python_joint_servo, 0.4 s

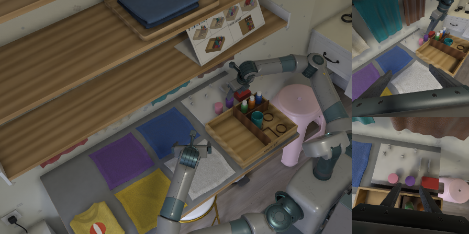R joints 106 35 -86 100 -94 94 -109, 675 -174 118, 33 -4 -94, -11 -99 0, 61. L joints 106 69 -67 126 -77 72 -161, 532 244 230, 51 -50 -70, -70 -71 0, 128. Torso joints 548. Base. Camera -200 830 1588, 52 -36 -78, -66 -75 -8
right.servo_j([1.848, 0.605, -1.496, 1.740, -1.634, 1.647, -1.903])
right.gripper.move(0.061)
left.servo_j([1.842, 1.201, -1.166, 2.193, -1.337, 1.265, -2.808])
left.gripper.move(0.128)
torso.move(0.548)
base.move(0.000, 0.000, 0.000)

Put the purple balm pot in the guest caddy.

right.servo_j([1.779, 0.600, -1.553, 1.705, -1.710, 1.554, -1.928])
left.servo_j([1.843, 1.201, -1.166, 2.192, -1.336, 1.265, -2.808])
